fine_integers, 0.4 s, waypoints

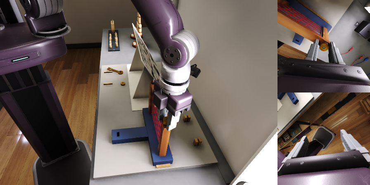R 320 -145 319, 16 41 -90, 67 -72 -21, 94. L 509 382 221, 0 -1 -100, 100 -1 0, 32. Base. Camera 749 143 602, -66 39 -64, 51 86 1
31984,-14514,31930,-26022,-9623,-4190,9400,50902,38235,22074,22321,22101,-117,3198,0,0,0

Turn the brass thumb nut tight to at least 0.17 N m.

31973,-14500,31931,-26018,-9624,-4205,9400,50932,38227,22054,9357,30037,-117,3197,-1,1,-1
